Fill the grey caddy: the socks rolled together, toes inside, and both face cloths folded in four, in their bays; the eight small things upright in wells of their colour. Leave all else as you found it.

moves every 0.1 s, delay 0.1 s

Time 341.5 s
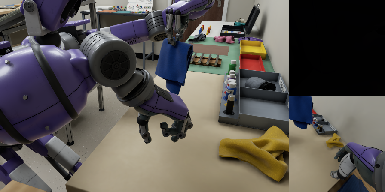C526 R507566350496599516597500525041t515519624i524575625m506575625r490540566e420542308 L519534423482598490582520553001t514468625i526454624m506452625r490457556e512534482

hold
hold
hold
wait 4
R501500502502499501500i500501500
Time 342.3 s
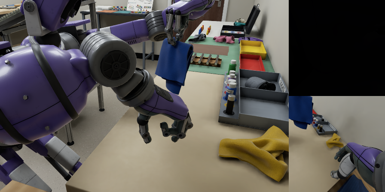C526 R507566350496599516597500525041t515519624i524575625m506575625r490540566e420542308 L519534423482598490582520553000t514468625i526454624m506452625r490457556e512534482

R503501504504498502500t500506499i499498500m500497499r500500499
R506502507506498503500t500502500i500499500m500498500r500499500
R508502510508497504500t500505500i500498500m500497500r500500499
R509502513511496505500t501513498i499494499m500494498r500501498
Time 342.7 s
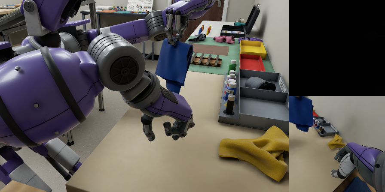C526 R509567354490596525596502529036t515522624i524574625m506572625r490540566e424543309 L519534423482598490582520553000t514468625i526454624m506452625r490457556e512534482

R511502516513496505500t500500501i500499500m500499500r500500501
R513503518514495506500t500495501m500502501
R513503518514495507500t499492501
R512504518514495507500
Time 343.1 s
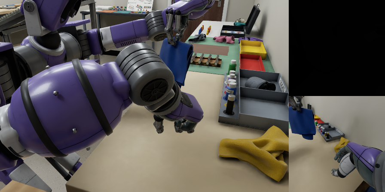C526 R513567361481589541593504536033t515523624i524572625m506571625r490540566e431546311 L519534423483598490582520553000t514468625i526454624m506452625r490457556e512534482

R512504518515495506500
R513504518515495506500
R513504519515495507500e523510513
R513504519514495507500e522509514
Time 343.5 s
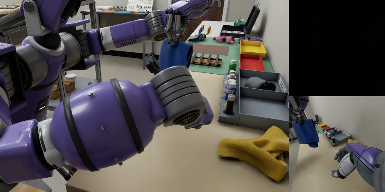C526 R519568371466573559589504545036t515521624i524572625m506572625r490540566e443552318 L519534423483598490582520553001t514468625i526454624m506452625r490457556e512534482

R513505519514495506500e523512516
R512505520515495507500e521513517 L500500500
R512504521514495507500e523514520
R512504523514495507500e523514522
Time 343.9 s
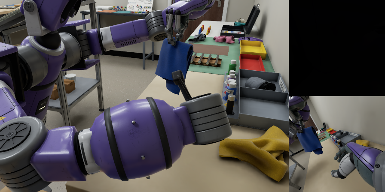C526 R524570380455555570585503553036t515521624i524572625m506572625r490540566e453557325 L519534423483598490582520553001t514468625i526454624m506452625r490457556e512534482

R512504526514495508500
R510505530514495508500e521519527
R508504533513495508500e519521528
R507504534512496508500e517520528
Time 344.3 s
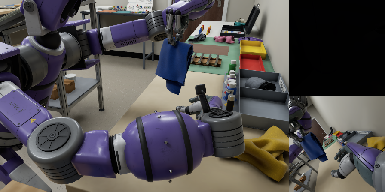C526 R528571393443533576580501560036t515521624i524572625m506572625r490540566e463565337 L519534423483598490582520553001t514468625i526454624m506452625r490457556e512534482

R506502534510496508500e515516528
R504502529508496507500
R503502523507497505500
R502501515505499503500
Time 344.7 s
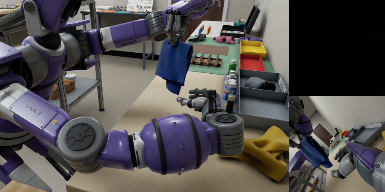C526 R530571406437517575577500564036t515521624i524572625m506572625r490540566e469570348 L519534423482598490582520553001t514468625i526454624m506452625r490457556e512534482

R501501509503499502500
hold
R500500501
R500500500
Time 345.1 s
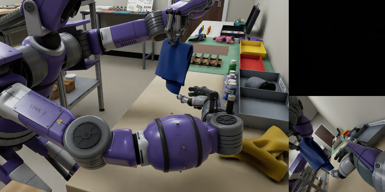C526 R530571408436514575576500565036t515521624i524572625m506572625r490540566e470571350 L519534423482598490582520553001t514468625i526454624m506452625r490457556e512534482

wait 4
R499500502
R497500504
R494501507
R492501509
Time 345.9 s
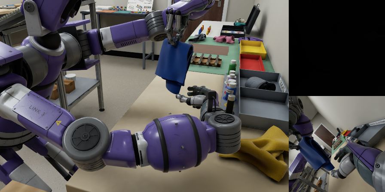C526 R529571410436514575576500565036t515521624i524572625m506572625r490540566e469572349 L519534423482598490582520553001t514468625i526454624m506452625r490457556e512534482

R491500511e493511496
R490500512499501500500e493512496
R491500511e493509495
R493500508e495506496
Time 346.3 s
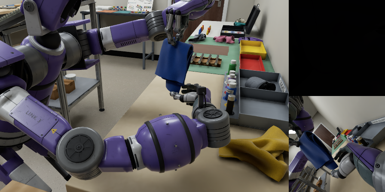C526 R525571415436515576576500564036t515521624i524572625m506572625r490540566e466576347 L519534423482598490582520553001t514468625i526454624m506452625r490457556e512534482

R495501506e497504497
R497500504
hold
hold
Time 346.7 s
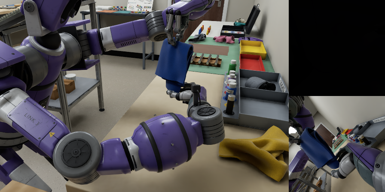C526 R523571417436514576576500564036t515521624i524572625m506572625r490540566e465578346 L519534423482598490582520553001t514468625i526454624m506452625r490457556e512534482

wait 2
Rt500505500i500496500m500495500
hold
Rt500505500i500496500m500495500
Rt500504500i500496500m500495500
Rt500503500m500495500
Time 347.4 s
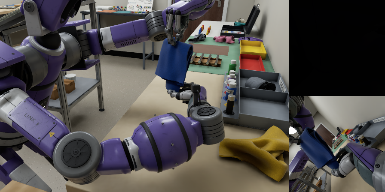C526 R523571417436514576577500564027t515526624i524568625m506567625r490540566e465578346 L519534423482598490582520553001t514468625i526454624m506452625r490457556e512534482

Rt500504500i500496500m500494499
Rt500504500i500496500m500494499
Rt500504500i500496500m500495500
Rt500504500i500496500m500496500
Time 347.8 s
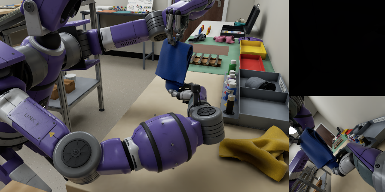C526 R523571417436514576576500564017t515530624i524564625m506560625r490540566e465578346 L519534423482598490582520553001t514468625i526454624m506452625r490457556e512534482

Rt500504500i500496500m500496500
Rt500504500i500496500m500495500
Rt500504500i500496500m500496500
Rt500504500i500496500m500495500
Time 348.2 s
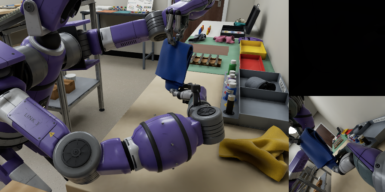C526 R523571417436514576576500564007t515535624i524559625m506554625r490540566e465578346 L519534423482598490582520553001t514468625i526454624m506452625r490457556e512534482

Rt500504500i500496500m500495500
Rt500505500i500495500m500495500
Rt500507500i500495500m500495500
Rt500503499i499494499
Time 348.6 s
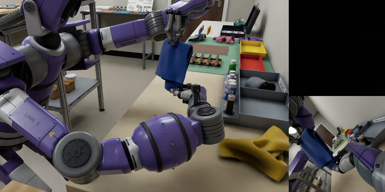C526 R523571417436514576576500564001t515536626i524554626m507551627r490540566e465578346 L519534423482598490582520553001t514468625i526454624m506452625r490457556e512534482

Ri499493498
Rt500512496i498495498m499493496r500500499
Rt502524492i497492497m498489494r500500497
Rt503534487i496488495m498485491
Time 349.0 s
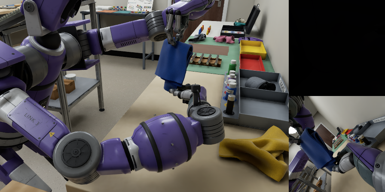C526 R523571417436514576576500564000t515535626i524551626m507549627r490540566e465578346 L519534423482598490582520553001t514468625i526454624m506452625r490457556e512534482

Rt504535484i496485493m498484490r500500497
Rt504533485r500500497
Rr500500497
Rt504533485r500500497
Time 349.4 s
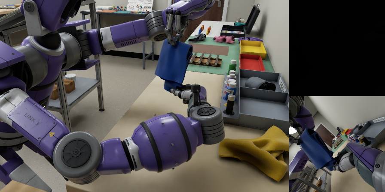C526 R523571417436514576576500564000t514538625i523552626m507548626r490540562e465577346 L519534423482598490582520553000t514468625i526454624m506452625r490457556e512534482

Rr500501497
Rr500501497
hold
Rr500501498
hold
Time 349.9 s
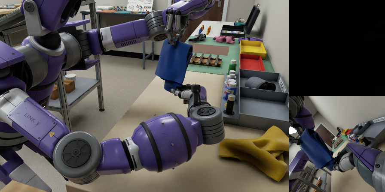C526 R523571417436514576576500564000t514538625i523552626m507548626r490542556e465577346 L519534423482598490582520553000t514468625i526454624m506452625r490457556e512534482

Rr500501499
Rr500501499
hold
Rr500501500
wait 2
R500499499499501499500 L500500501499499500500
R500496496497502498500 L500501503499498500500
R500493493495504496500 L501502505500496500500
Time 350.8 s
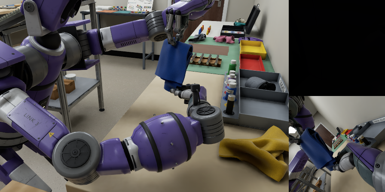C526 R523571416438517576578501563000t514538625i523552626m507548626r490543556e464577345 L519534423483598488582521554000t514468625i526454624m506452625r490457556e512535483

R499491492493505495500 L501503507500495500500
R500489489491507494500 L502503508500493500500
R500487489490508493500 L502503509500492500500
R499486490489507492500 L502504509500492500500
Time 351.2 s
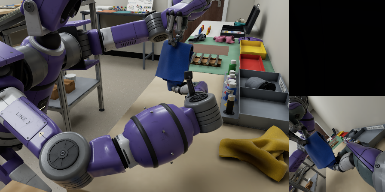C526 R523567412446530579583501556000t514538625i523552626m507548626r490543556e462573339 L520535426484598487577521561000t513468625i526454624m506451625r490457556e511536487

R499485492489507492500 L502505509499492500500
R499485494489508492500 L502505509499492501500
R498484495489508492500m497486491 L503506510500492501500
R498484495489507493500e492476487 L503507509500492501500
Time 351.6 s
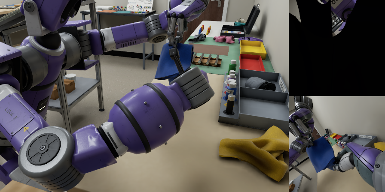C526 R524561409460549577589499546000t514538625i523552626m507547626r490543556e458566332 L521537430485598485568522570000t513468625i525454624m506451625r490457556e510539495

R498484496489507493500 L503508508500492502500
R498484497489507492500 L503508509500492502500
R497484498489507492500 L504509509500492502500
R497483498489508493500 L504510508500492503500
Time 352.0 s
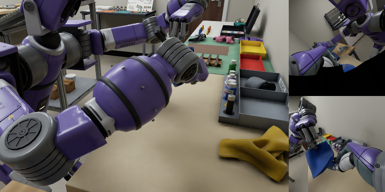C526 R523555407475566571593496537000t514539625i523552626m507547626r490543556e455555327 L522541434485597483559523578000t512468625i525454624m507451625r490457556e508542502

R498483498489508493500 L504511508500493503500
R498483498489507492500 L504511508500493502500
R497484499489507492500 L505510508500492502500e494504514
R497486499490506494500 L504509506500493503500e493502514
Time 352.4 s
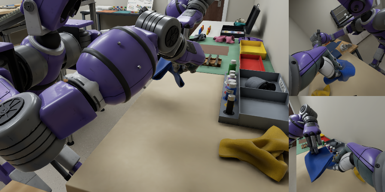C526 R523547406493580559596489526000t514539625i523552626m507547626r490543556e452543324 L524546438483597481547525585000t512468625i525455624m507451626r490457556e505546510

R498489499492505495500e497480499 L503507505500495502500e494503511
R499492499495504497500 L502505504500497501500
R500495499497503498500 L501504502501498501500
R500498500498501499500
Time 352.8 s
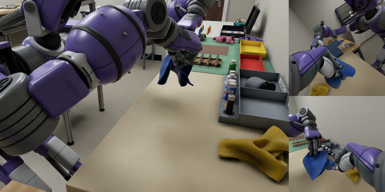C526 R522544405500585553597487521000t514539625i523552626m507547626r490543556e451537324 L525548439482596480542526587000t511467625i525455624m507451626r490457556e504546513

L501501501500499500500
L500500501
hold
hold
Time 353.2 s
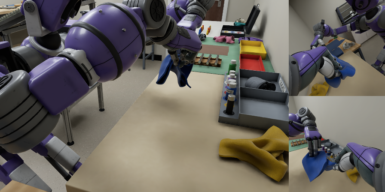C526 R522544406501586552597487521000t514539625i523552626m507547626r490543556e451536325 L525549439482596480541526587000t511467625i525455624m507450626r490457556e504547513

hold
hold
hold
Lt506474490i496506497m499510494r500500501
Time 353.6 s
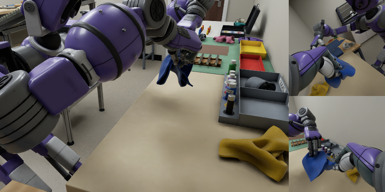C526 R522544406501586552597487521000t514539625i523552626m507547626r490543556e451537325 L525549439482596480541526587000t511467625i525455624m507450626r490457556e504547513

Lt504495497i500490502m500491499r500502505
Lt503517500i500469502m499473500r500500507
Lt504524500i499463501m499473500r500502508
Lt502524500i499473498m498475499r500501505
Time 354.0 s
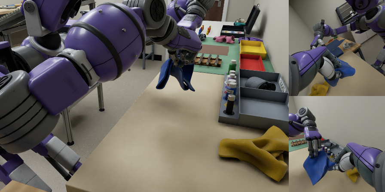C526 R522544405501586552597487521000t514539625i523552626m507547626r490543556e451537325 L525549439482596480541526588025t514475624i526436628m508432626r490458561e504547513

Lt501511500i498486498m499488499r500502503
Lt500503500i499496499m499495500
Lr500500501
hold
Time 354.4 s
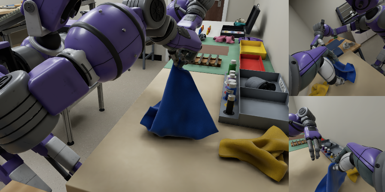C526 R522544405501586552597487521000t514539625i523552626m507547626r490543556e451537325 L525549439482596480541526588060t515491624i523416625m506415625r490460566e504547513

hold
hold
hold
hold
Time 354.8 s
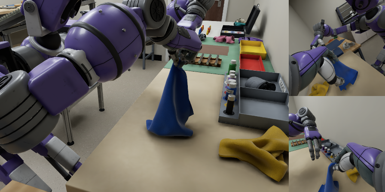C526 R522544405501586552597487521000t514539625i523552626m507547626r490543556e451537325 L525549439482596480541526588060t515491624i523416625m506416625r490460566e504547513

hold
hold
hold
hold
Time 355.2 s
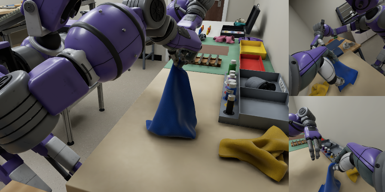C526 R522544405501586552597487521000t514539625i523552626m507547626r490543556e451537325 L525549439482596480541526588060t515491624i523416625m506416625r490460566e504547513

hold
hold
hold
hold
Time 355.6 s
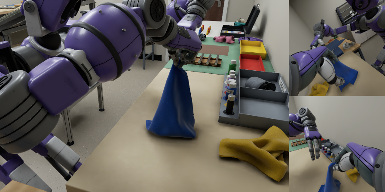C526 R522544406501586552597487521000t514539625i523552626m507547626r490543556e451537325 L525549439482596480541526588060t515491624i523416625m506416625r490460566e504547513

hold
hold
hold
hold
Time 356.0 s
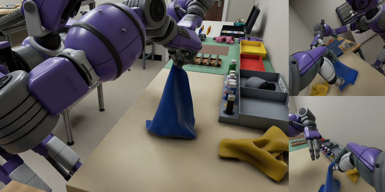C526 R522544406501586552597487521000t514539625i523552626m507547626r490543556e451537325 L525549439482596480541526588060t515491624i523416625m506416625r490460566e504547513

R500499500499500499500 L501500502500499501500t500498500i500503500m500502500
R500497500498501499500 L502501503501497502500t500495500i500505500m500505500
R499494500497502498500 L503501505501495503500t500495500i500505500m500505500
R499492499496502497500 L505502508501493504500t500495500i500505500m500505500
R500490499495503496500 L506502510501490506500t500496500i500504500m500505500
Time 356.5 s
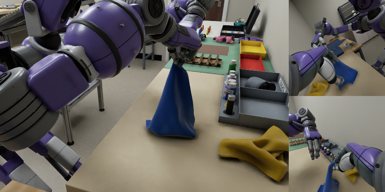C526 R522542405504587548597485520000t514539625i523552626m507547626r490543556e451534325 L526549441479596480535527590051t515487624i523421625m506420625r490460566e502547515

R500488500493504495500 L507502511501489507500t500496500
R500487500492504495500 L507503512502488507500
R500486500493504495500 L507503513502487507500t500489499i500506500m500505499r500500497
R499486500493504495500 L508503513502487507500t500499500i500501500m500501500r500500499
